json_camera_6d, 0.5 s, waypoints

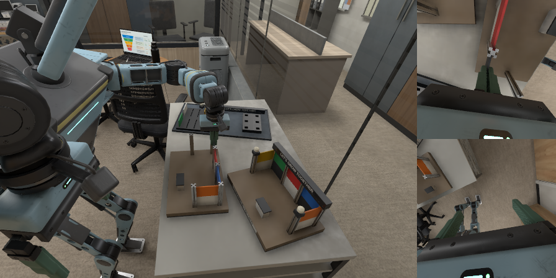R -188 130 320, 0 77 64, -9 64 -77, 110. L 22 11 884, -1 77 64, -100 5 -8, 3. Base. Camera 699, 1 -77 -63
{"right": {"position": [-0.188, 0.130, 0.320], "rotation": [0.996, 0.057, -0.065, -0.087, 0.637, -0.766], "gripper": 0.110}, "left": {"position": [0.022, 0.011, 0.884], "rotation": [0.090, 0.635, -0.768, -0.996, 0.047, -0.078], "gripper": 0.003}, "base": [0.000, 0.000, 0.000]}

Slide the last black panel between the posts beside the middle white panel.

{"right": {"position": [-0.188, 0.130, 0.320], "rotation": [0.996, 0.057, -0.065, -0.087, 0.637, -0.766], "gripper": 0.110}, "left": {"position": [0.020, 0.052, 0.919], "rotation": [0.090, 0.634, -0.768, -0.996, 0.048, -0.077], "gripper": 0.000}, "base": [0.000, 0.000, 0.000]}
